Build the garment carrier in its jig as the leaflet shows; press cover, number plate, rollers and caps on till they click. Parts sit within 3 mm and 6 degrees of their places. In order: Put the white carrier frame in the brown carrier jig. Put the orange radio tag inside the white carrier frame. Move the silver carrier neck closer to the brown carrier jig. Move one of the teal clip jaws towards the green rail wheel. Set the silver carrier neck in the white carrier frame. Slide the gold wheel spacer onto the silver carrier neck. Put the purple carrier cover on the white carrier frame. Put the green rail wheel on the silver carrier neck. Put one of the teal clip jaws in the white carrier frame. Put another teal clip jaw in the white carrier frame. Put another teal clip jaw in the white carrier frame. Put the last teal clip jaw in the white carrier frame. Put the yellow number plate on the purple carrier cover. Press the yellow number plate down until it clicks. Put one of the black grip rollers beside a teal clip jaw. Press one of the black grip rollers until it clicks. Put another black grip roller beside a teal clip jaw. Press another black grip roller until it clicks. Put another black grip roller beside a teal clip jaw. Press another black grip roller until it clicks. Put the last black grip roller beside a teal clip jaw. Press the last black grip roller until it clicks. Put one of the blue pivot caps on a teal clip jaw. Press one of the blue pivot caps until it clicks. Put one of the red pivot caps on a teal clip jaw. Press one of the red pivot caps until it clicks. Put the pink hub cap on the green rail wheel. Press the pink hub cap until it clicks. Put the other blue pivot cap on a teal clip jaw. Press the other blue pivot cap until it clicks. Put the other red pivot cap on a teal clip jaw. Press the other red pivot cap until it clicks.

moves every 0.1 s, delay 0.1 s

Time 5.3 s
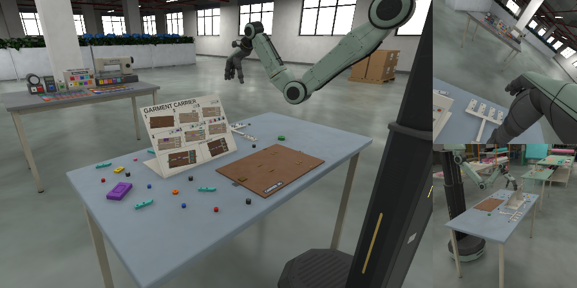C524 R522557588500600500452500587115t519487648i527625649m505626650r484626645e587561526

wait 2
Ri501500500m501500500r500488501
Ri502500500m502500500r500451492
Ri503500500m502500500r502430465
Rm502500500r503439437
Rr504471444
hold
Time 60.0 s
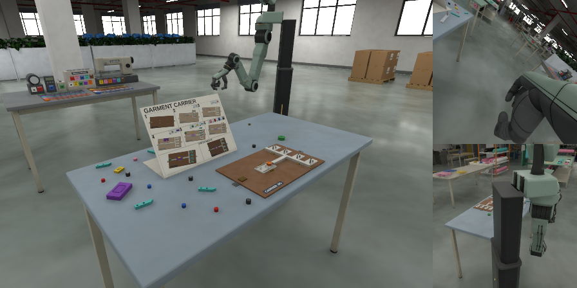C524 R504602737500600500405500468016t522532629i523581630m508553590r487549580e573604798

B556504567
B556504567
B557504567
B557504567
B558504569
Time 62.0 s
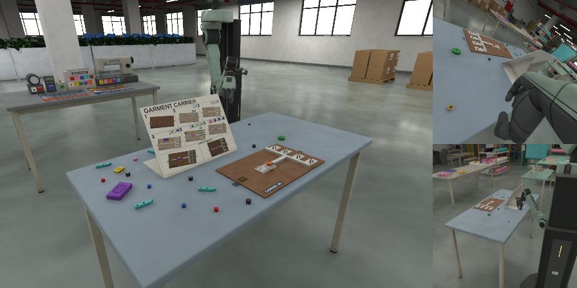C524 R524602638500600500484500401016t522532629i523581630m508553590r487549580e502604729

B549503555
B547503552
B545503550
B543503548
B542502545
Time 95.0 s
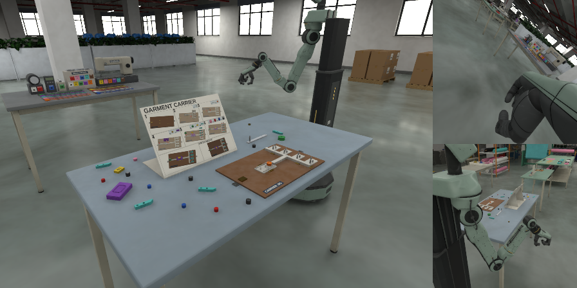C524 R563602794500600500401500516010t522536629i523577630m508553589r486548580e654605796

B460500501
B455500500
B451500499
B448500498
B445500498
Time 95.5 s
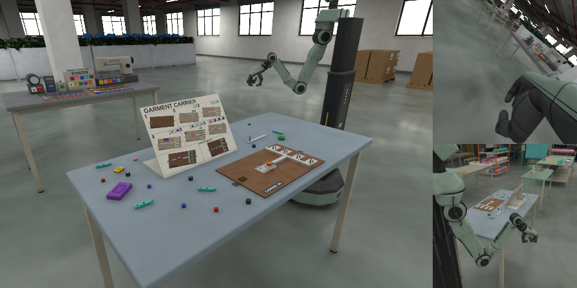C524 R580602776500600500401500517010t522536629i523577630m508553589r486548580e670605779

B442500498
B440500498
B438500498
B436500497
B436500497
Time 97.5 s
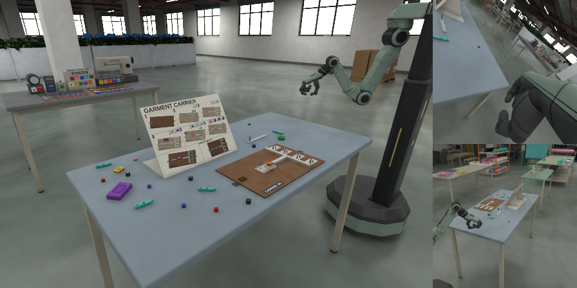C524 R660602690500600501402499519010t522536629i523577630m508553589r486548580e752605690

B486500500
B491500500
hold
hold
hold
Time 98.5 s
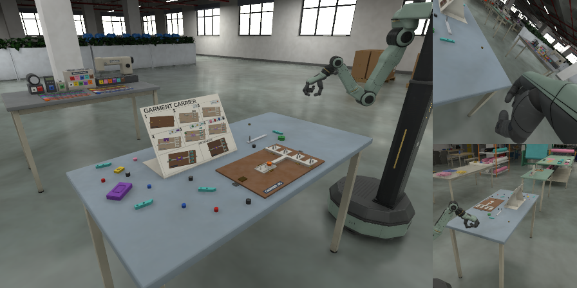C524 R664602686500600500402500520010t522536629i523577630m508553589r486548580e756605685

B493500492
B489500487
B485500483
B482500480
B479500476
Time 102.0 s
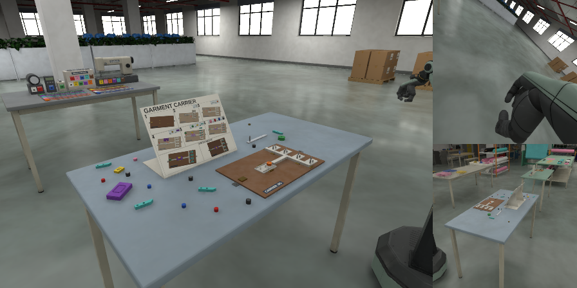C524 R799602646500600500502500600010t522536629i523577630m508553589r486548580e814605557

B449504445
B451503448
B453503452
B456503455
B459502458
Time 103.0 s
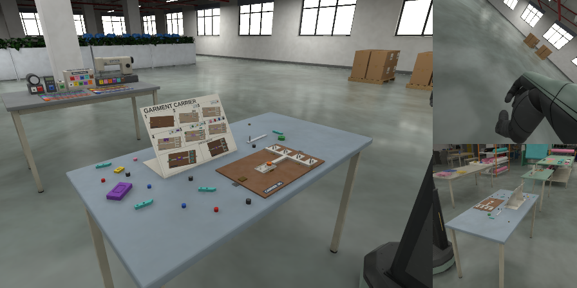C524 R814602607500600500539499592010t522536629i523577630m508553589r486548580e794605518

B477501479
B480501482
B484500485
B487500489
B491500491
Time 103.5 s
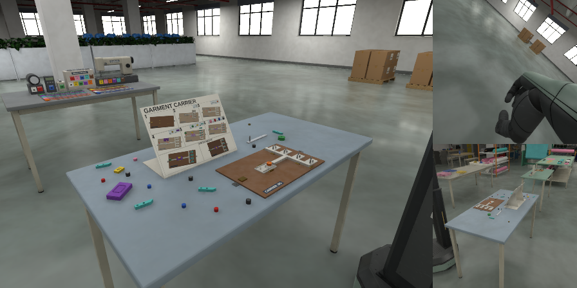C524 R815602598501600500547499588010t522536629i523577630m508553589r486548580e787605510

B494500493
hold
hold
hold
hold
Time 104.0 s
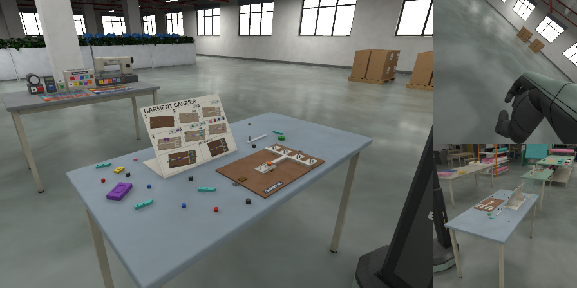C524 R814602596501600500548500588010t522536629i523577630m508553589r486548580e785605509

R499500500
hold
hold
hold
B497500500
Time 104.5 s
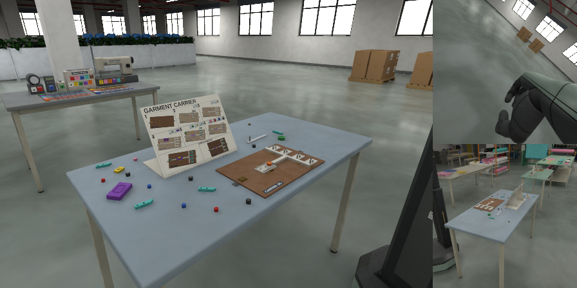C524 R815602596501600500548500588010t522536629i523577630m508553589r486548580e785605508

B491500501
B484500502
B478500503
B472500504
B466500506
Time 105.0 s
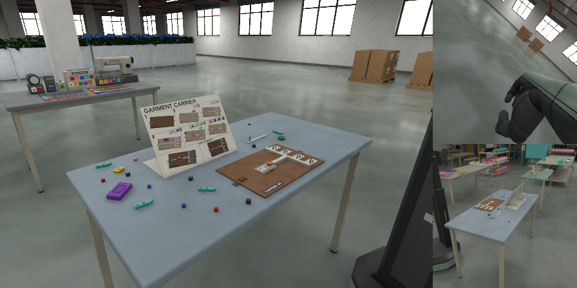C524 R808602593500600500549500587010t522536629i523577630m508553589r486548580e779605506

B460499506
B455499505
B451499503
B447499502
B444499502
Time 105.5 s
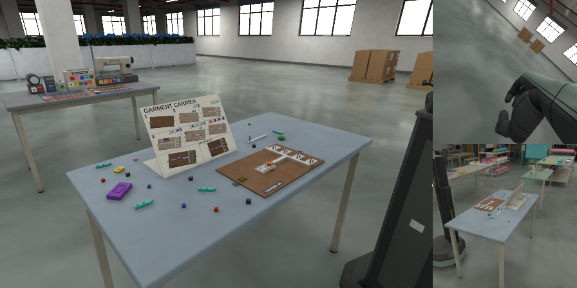C524 R784602584500600500548500588010t522536629i523577630m508553589r486548580e758605497

B441499501
B439499501
B438499501
B437499500
B437500500
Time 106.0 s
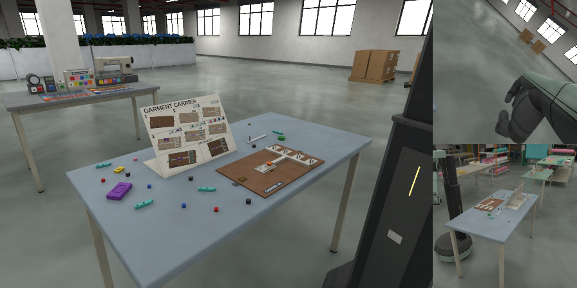C524 R752602570501600500547500588010t522536629i523577630m508553589r486548580e727605484

B438500500
B439500501
B441500501
B444500501
B448500501
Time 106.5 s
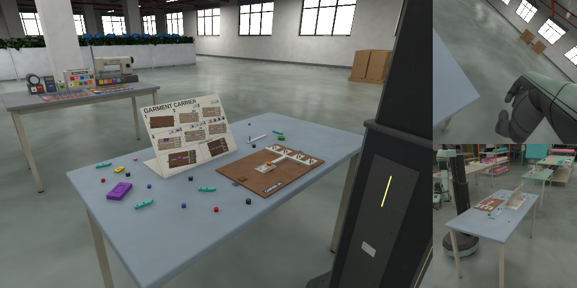C524 R721602557501600500547500588010t522536629i523577630m508553589r486548580e696605470

B452500501
B457500501
B462500501
B467500501
B472500501
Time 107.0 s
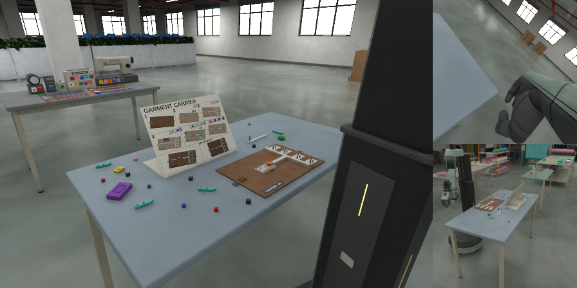C524 R698602547501600500546499589010t522536629i523577630m508553589r486548580e672605459

B479500501
B486500500
B492500500
hold
hold
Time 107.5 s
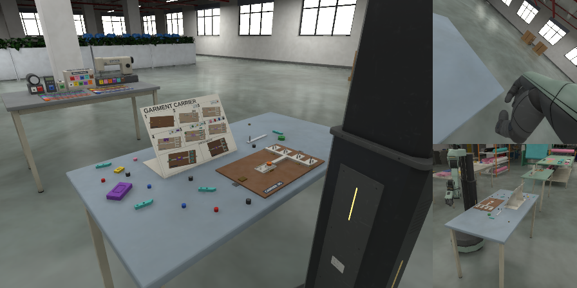C524 R690602543501600500546499589010t522536629i523577630m508553589r486548580e662605455

hold
hold
hold
B500500501
B501500505
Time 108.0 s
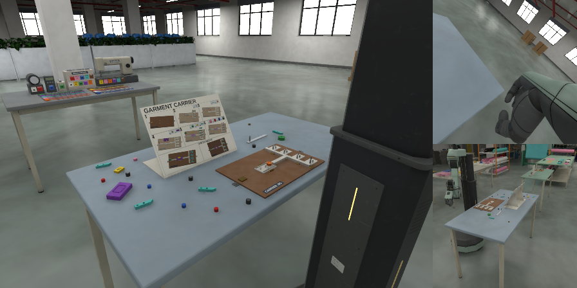C524 R690602543501600500546500589010t522536629i523577630m508553589r486548580e662605455

B503500510
B504500516
B505500521
B507500526
R499500500 B508500530
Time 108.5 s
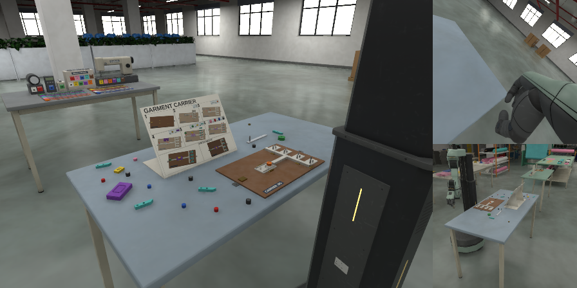C524 R685602547501600500541500591010t522536629i523577630m508553589r486548580e662605457

B509500535
B511500540
B512500545
B513501549
B513501552
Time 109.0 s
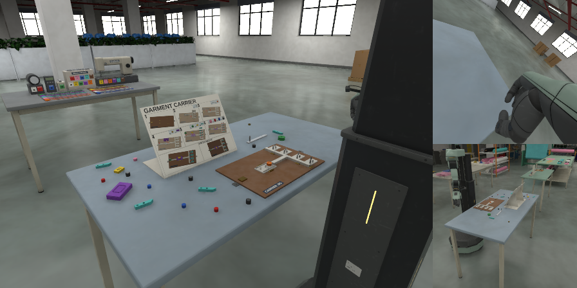C524 R669602556500600500527500596010t522536629i523577630m508553589r486548580e661605463

R499500500 B514501555
B515501558
B516501561
B517501563
B518501565
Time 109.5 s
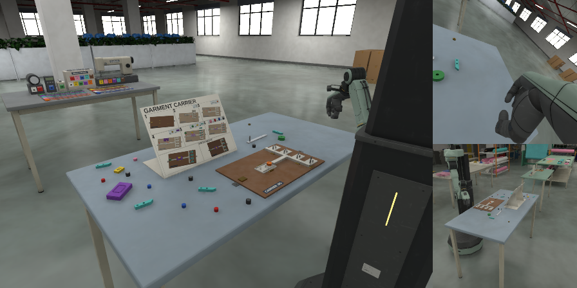C524 R644602564500600500505500600010t522536629i523577630m508553589r486548580e657605471

B518501567
B518501568
B518501568
B518501569
B518501569
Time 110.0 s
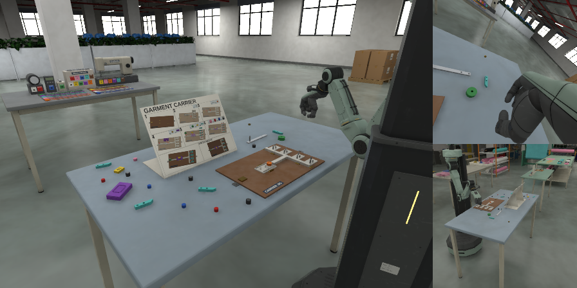C524 R613602567500600500479500598010t522536629i523577630m508553589r486548580e650605481

B518501568
B517501567
B517501565
B517501564
B516501561
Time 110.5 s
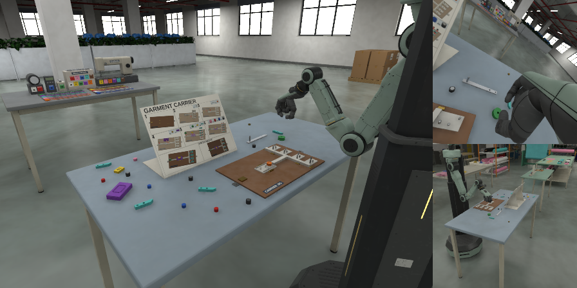C524 R583602561500600501454500589010t522536629i523577630m508553589r486548580e641605487

B515501559
B515501555
B514501552
B512501548
B511501544
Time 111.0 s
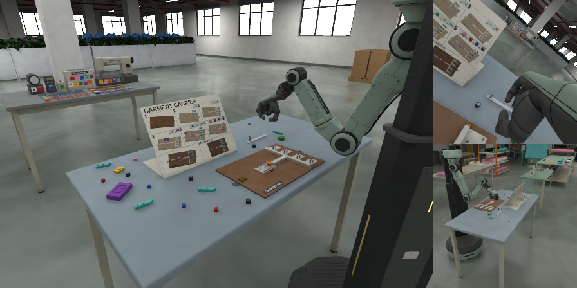C524 R560602551500600501436500577010t522536629i523577630m508553589r486548580e632605491

B511501540
B510501535
R500500501 B508501530
B507501526
B505501521
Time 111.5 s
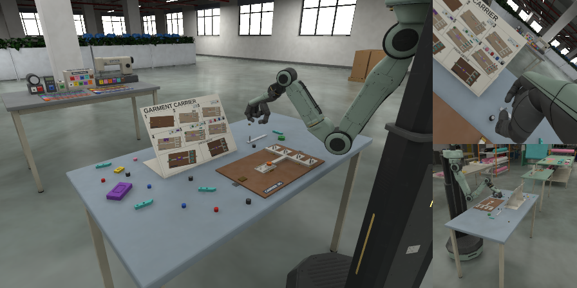C524 R546602542500600501426500567010t522536629i523577630m508553589r486548580e626605493

B504501515
R501500501 B503501510
hold
hold
hold
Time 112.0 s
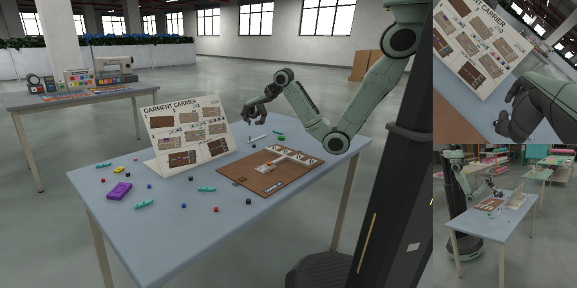C524 R543603539500600501423500564010t522536629i523577630m508553589r486548580e623605493

hold
hold
R503509508500501500500t500499500i500501500 B500500500
R506519517500502500500
R509529528500504501500
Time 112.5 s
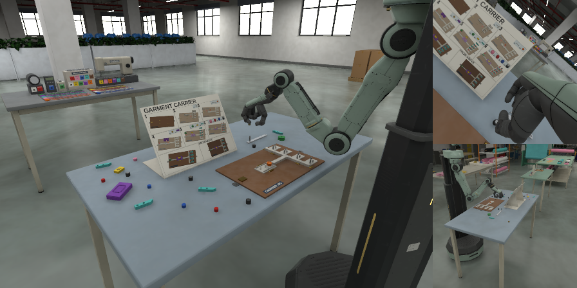C524 R544605541500600501424500565011t522535629i523578630m508553589r486548580e624605493

R512534537501506502500
R514531543501506501500
R516524547502506501500
R517516551502507502500
R516512550502508502500
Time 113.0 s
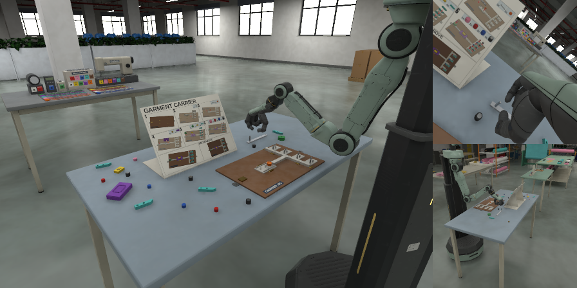C524 R551621564498600501431498572011t522535629i523578630m508553589r486548580e632607494

R512514536502506501500
R507517520
R503512508501501500500
hold
hold
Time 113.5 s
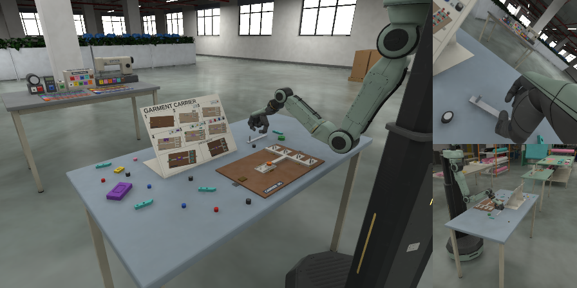C524 R555628578497600502436496577011t522535629i523578630m508553589r486548580e633606498

hold
hold
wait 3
R499509500
R499518500
R499521500
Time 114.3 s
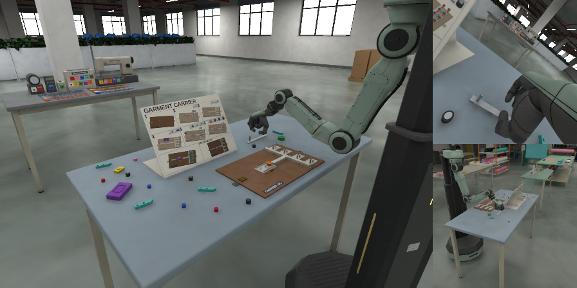C524 R555630577497600503436496577011t522535629i523578630m508553589r486548580e633606497

R499520500
R500516500
R501510500
R501505500
hold
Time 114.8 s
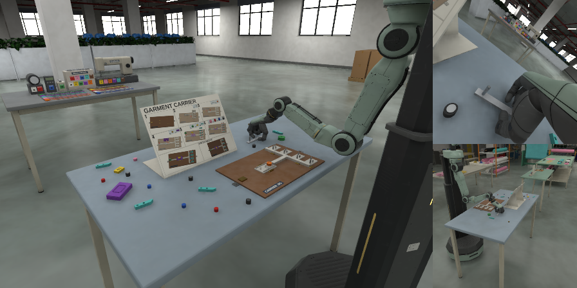C524 R555639578497600503436496577011t522535629i523578630m508553589r486548580e635607495

hold
Rt500503500i500497500
Rt500505500i500496500
Ri500495500
Ri501495500
Ri501495500
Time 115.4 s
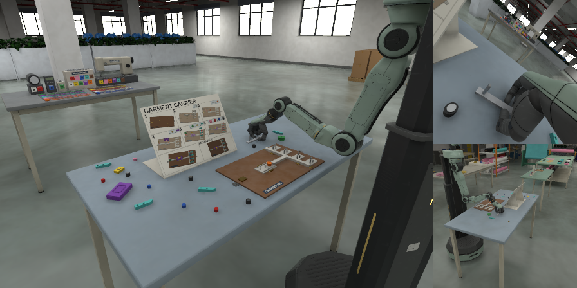C524 R555639578497600503436496577005t522539628i524574630m508553589r486548580e636607495

Ri501495500
Rt500498500i500499500
Rt500502498i500497498m500500498r500500498
Rt501506497i501495497m500500496r500500496
Rt501507497i501494497
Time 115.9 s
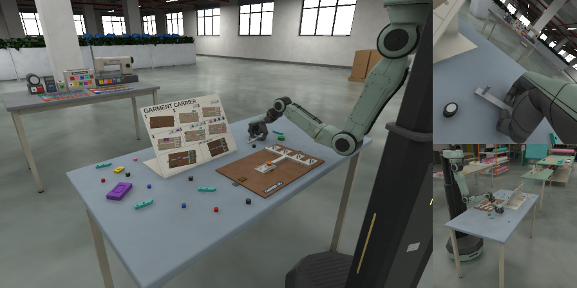C524 R555639578497600503436496577003t522539628i524571630m508553588r486548579e636607495

R499493498t501508497i501492497m500500496r500500496
R499481495m500500496r500500497
R496474483t501508497m500500496r500500497
R492475463t501509497i502492496m500500496r500501497
R490483448500501499500m500500496r500501497
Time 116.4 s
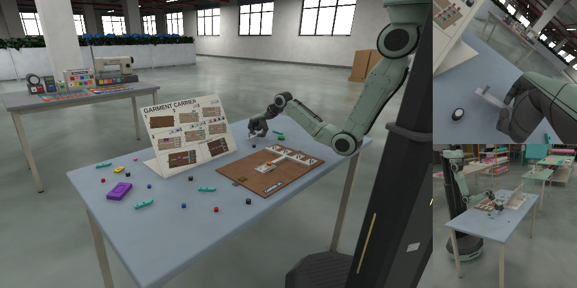C524 R554631572497600503436495577002t522540628i524570631m508553582r486549573e635607495

R489491441
R489497440i501491496m500500497r500501497
R489500440499501500500
R488501440m500501498r500501497
R488501440
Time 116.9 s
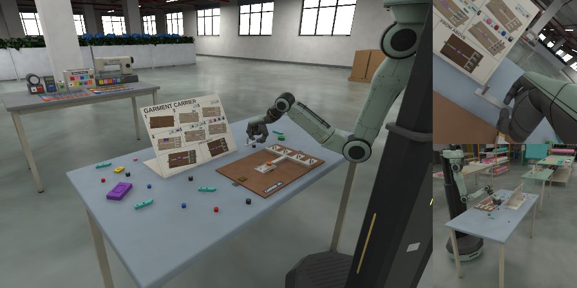C524 R547627540497600504438495578002t522540628i524570631m508553577r486550569e640609484

R488501440499500500500
R488501440
R489501440
R488501440499501500500
R488502440
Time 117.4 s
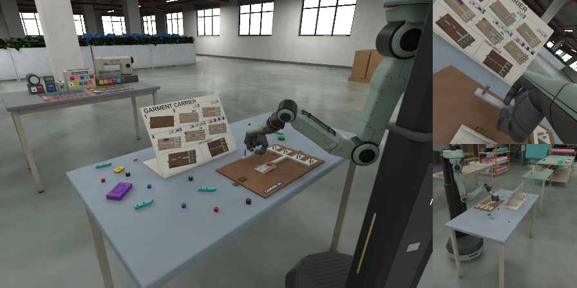C524 R541627506497600504438495579002t522540628i524570631m508554576r486551568e642610479

R488502440
R489504448
R492508463499500499500
R496508479
R499504491
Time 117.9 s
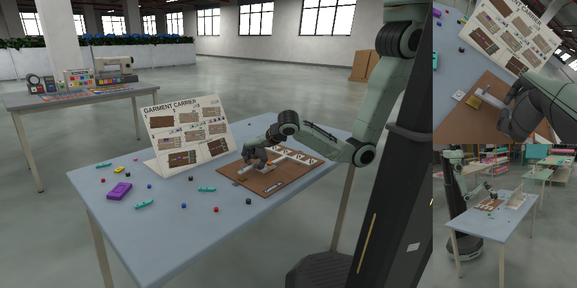C524 R536630480498600504439495579002t522540628i524570631m508554576r486551568e636609474

hold
hold
R500500500499500500500
hold
hold
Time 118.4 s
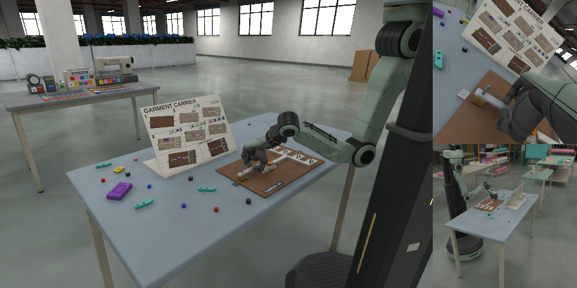C524 R536630479498600503439496579002t522540628i524570631m508554576r486551568e636609474

R501500500500500501500
R502502500
R502503500499499502500
R502503499
R502503499499499501500
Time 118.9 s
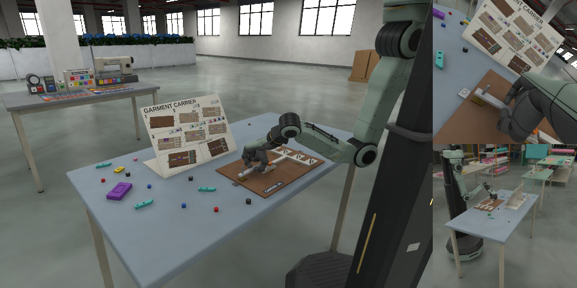C524 R536631479496600502439496579002t522540628i524570631m508554576r486551568e638609474

R501504500
R500505501500500501500
R500506500
R501506500
R500505500
